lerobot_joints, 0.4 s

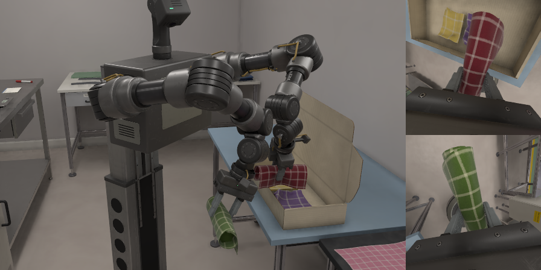R joints 108 7 -126 109 -72 25 47, 407 -182 176, -28 -33 -90, -62 -65 44, 45. L joints 108 5 -126 108 -71 26 49, 409 174 176, -28 34 -90, 65 -63 -44, 45. Torso joints 789. Base. Camera 952 -1024 776, -55 76 -34, 81 58 -1
{"right_j1.pos": 107.6, "right_j2.pos": 6.9, "right_j3.pos": -125.7, "right_j4.pos": 109.2, "right_j5.pos": -71.6, "right_j6.pos": 25.3, "right_j7.pos": 47.0, "right_grip.pos": 41, "left_j1.pos": 107.8, "left_j2.pos": 5.4, "left_j3.pos": -126.0, "left_j4.pos": 108.0, "left_j5.pos": -71.2, "left_j6.pos": 26.1, "left_j7.pos": 49.2, "left_grip.pos": 41, "t1.pos": 788.7, "forward.pos": 0.0, "left.pos": 0.0, "turn_left.pos": 0.0}

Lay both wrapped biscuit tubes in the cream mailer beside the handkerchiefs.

{"right_j1.pos": 107.7, "right_j2.pos": 6.8, "right_j3.pos": -125.7, "right_j4.pos": 109.2, "right_j5.pos": -71.6, "right_j6.pos": 25.4, "right_j7.pos": 47.1, "right_grip.pos": 37, "left_j1.pos": 107.8, "left_j2.pos": 5.4, "left_j3.pos": -125.9, "left_j4.pos": 108.0, "left_j5.pos": -71.2, "left_j6.pos": 26.1, "left_j7.pos": 49.2, "left_grip.pos": 36, "t1.pos": 788.7, "forward.pos": 0.0, "left.pos": 0.0, "turn_left.pos": 2.8}
